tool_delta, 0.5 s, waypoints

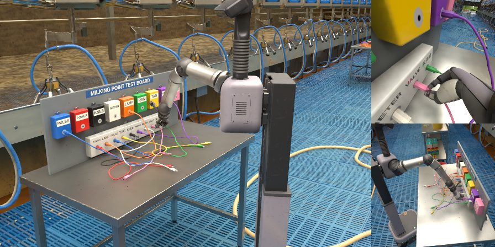R -170 656 2047, -59 78 22, 57 21 79, 0, tips 12 33 104, 13 47 105, 6 38 53, -9 36 47. Base. Camera 1530, 0 30 95, 100 0 0

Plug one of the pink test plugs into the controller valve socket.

R484498471502499496530t501477500i499522500m500499508r500497507 B500500500
